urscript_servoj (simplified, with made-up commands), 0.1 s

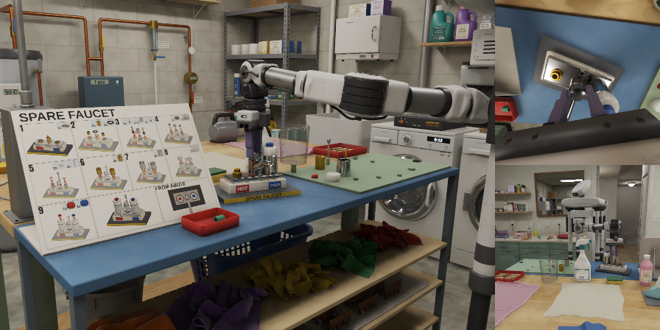R joints -83 94 84 82 87 97 154, 678 390 983, 0 0 -100, 45 -90 0, 32. Torso joints 649. Base. Camera -339 1082 1208, 82 -54 -21, -55 -84 1
servoj([-1.4401, 1.6486, 1.4619, 1.4227, 1.5110, 1.6891, 2.6891])
rq_move(181)
set_torso([0.649])
set_base([0.000, 0.000, 0.0000])

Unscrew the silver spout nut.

servoj([-1.4397, 1.6491, 1.4618, 1.4223, 1.5110, 1.6897, 2.6880])
rq_move(255)
